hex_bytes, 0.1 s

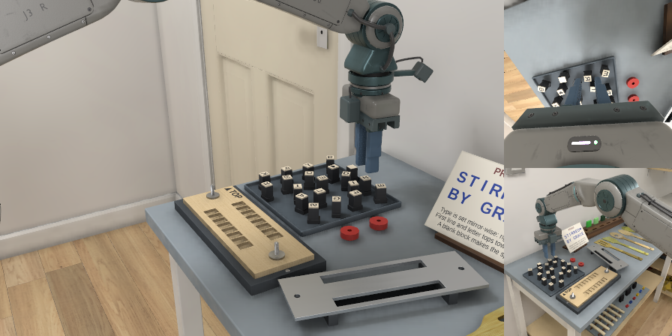R 173 376 886, -1 100 0, 29 1 -96, 24. Base. Camera 440, -2 39 92, 100 5 0

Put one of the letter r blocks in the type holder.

8027FD85B800800800C79800800800
